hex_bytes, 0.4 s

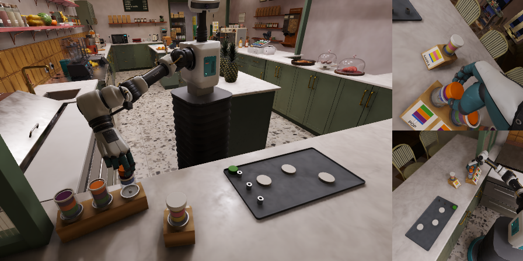R -239 407 494, 0 100 0, 67 0 -74, 33, tips 15 22 124, 25 69 125, 7 70 125, -10 43 56, -22 42 51. Base. Camera 580, -1 48 88, 100 2 0

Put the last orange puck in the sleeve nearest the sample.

8017FA86C800800800CF27E070288680687C8307F988483D800800800800800800800800800
